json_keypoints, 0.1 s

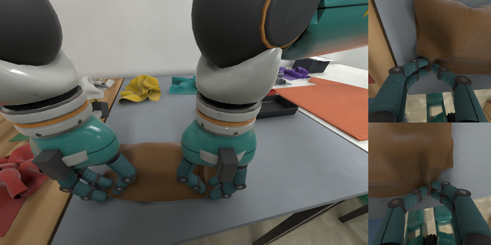R 295 -83 17, 0 0 -100, -21 -98 0, 5, tips 0 -12 145, 12 11 146, -12 10 146. L 328 85 17, 0 0 -100, -17 -99 0, 6, tips 0 12 145, 12 -11 146, -12 -11 147. Base. Head -12 38. Camera 192 -18 247, 77 -17 -61, -21 -98 0
{"right": {"points": [295.0, -82.3, 136.8, 297.2, -70.2, 16.7, 291.8, -94.9, 16.8], "thumb": [0.0, -12.0, 144.9], "index": [11.5, 11.2, 146.1], "middle": [-11.5, 9.6, 146.2]}, "left": {"points": [328.4, 84.9, 137.0, 325.6, 72.2, 17.0, 330.1, 97.7, 17.0], "thumb": [0.0, 12.0, 145.2], "index": [11.5, -10.9, 146.4], "middle": [-11.5, -10.9, 146.5]}, "base": [0.0, 0.0, 0.000], "head": [-0.211, 0.661]}

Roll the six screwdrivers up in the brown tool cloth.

{"right": {"points": [295.6, -80.1, 134.8, 297.0, -70.9, 14.7, 292.8, -90.4, 14.8], "thumb": [0.0, -8.0, 144.9], "index": [11.5, 7.2, 146.1], "middle": [-11.5, 5.6, 146.2]}, "left": {"points": [328.2, 82.7, 134.0, 325.7, 73.1, 14.0, 329.1, 92.8, 14.0], "thumb": [0.0, 8.0, 145.2], "index": [11.5, -5.9, 146.4], "middle": [-11.5, -6.0, 146.5]}, "base": [0.0, 0.1, 0.000]}
